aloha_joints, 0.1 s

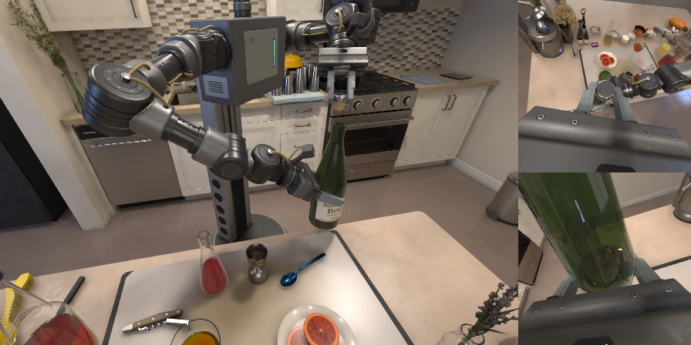R joints 84 70 -123 115 9 -8 -106, 546 -308 149, 68 57 -47, 64 -77 0, 81. L joints 95 -10 -72 82 -62 -18 -70, 518 -262 377, 31 -70 -65, -91 -41 0, 31. Torso joints 882. Camera 677 -819 535, -49 68 -55, 83 56 -3
[1.661, -0.179, -1.259, 1.433, -1.074, -0.318, -1.219, 0.28, 1.462, 1.223, -2.154, 2.012, 0.157, -0.148, -1.846, 0.73, 0.882]

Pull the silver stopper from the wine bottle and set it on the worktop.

[1.631, -0.167, -1.280, 1.445, -1.047, -0.350, -1.229, 0.19, 1.455, 1.255, -2.143, 2.010, 0.175, -0.124, -1.792, 0.64, 0.882]
